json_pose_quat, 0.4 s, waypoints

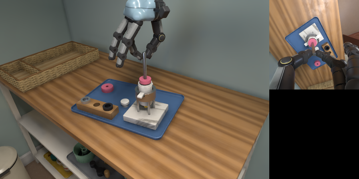R 688 -105 259, 4 6 -100, 36 93 7, 5, tips 0 -17 175, 30 95 177, 0 12 178, -30 95 176. Base. Camera 286 356 504, 60 -61 -53, -74 -67 -6
{"arm": {"position": [0.688, -0.105, 0.259], "rotation": [0.014, 0.182, 0.983, 0.034], "gripper": 0.005, "thumb": [0.000, -0.017, 0.175], "index": [0.030, 0.095, 0.177], "middle": [0.000, 0.012, 0.178], "ring": [-0.030, 0.095, 0.176]}, "base": [0.000, 0.000, 0.000]}

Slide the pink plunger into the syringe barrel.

{"arm": {"position": [0.688, -0.105, 0.253], "gripper": 0.000, "thumb": [0.000, -0.004, 0.170], "middle": [0.000, -0.008, 0.168]}}
